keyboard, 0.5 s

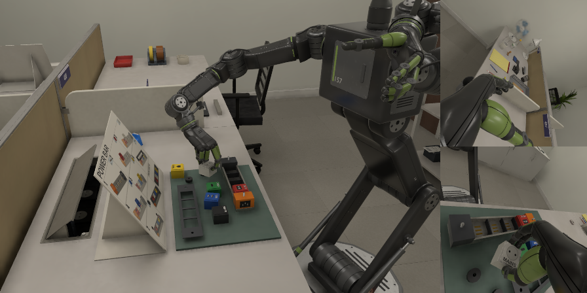R -52 647 1130, 2 100 -1, 81 -2 -58, 40, tips 14 20 125, 24 75 125, 6 75 125, -10 40 58, -21 40 52. L 255 177 650, -92 14 -37, -39 -34 86, 96, tips 15 12 123, 21 -106 124, 4 -106 125, -13 -107 122, -28 -104 102. Base. Camera 734, -1 46 89, 100 1 0

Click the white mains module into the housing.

R> d26 r25 s13 i1 e36 x16 thumb 3 27 -11 index -2 -14 -3 middle -1 -14 -5 ring -1 2 0 L> w1
